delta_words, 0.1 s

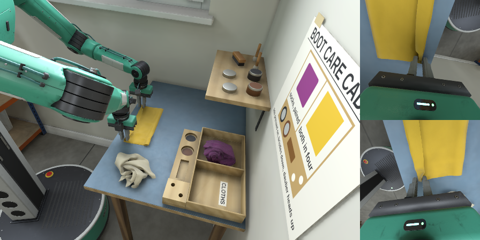R -199 705 659, 1 100 -1, 98 -1 -19, 14. L -156 710 906, -1 100 1, -98 -1 19, 14. Base. Camera 731, 5 66 75, 100 -7 0

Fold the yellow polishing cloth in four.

R up 3 near 1 tipaway 0 close 6 L up 5 near 1 tipaway 0 close 7 B500500500
